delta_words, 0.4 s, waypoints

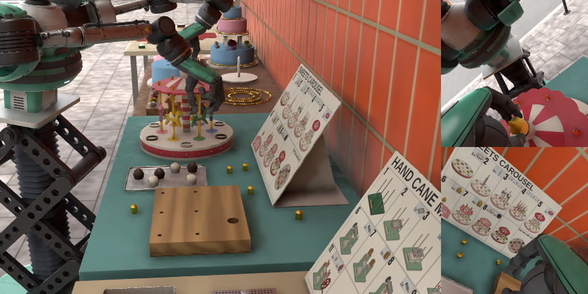R -38 384 1246, 0 100 0, 100 0 -1, 21, tips 13 20 124, 21 55 126, 7 57 125, -10 40 66, -22 39 59. L -111 349 1582, -1 100 -1, 100 1 4, 18, tips 15 -31 123, 24 -65 125, 5 -63 124, -10 -42 56, -22 -42 51. Base. Camera 573, 0 37 93, 100 1 0

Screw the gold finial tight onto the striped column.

R left 1 up 1 tipaway 0 close 1t500500500i500500500m500500500r500500500l500500500 L left 2 up 1 away 2 cw 43 close 15t502473489i498514495m500511495r500501500l500500500 B500500500
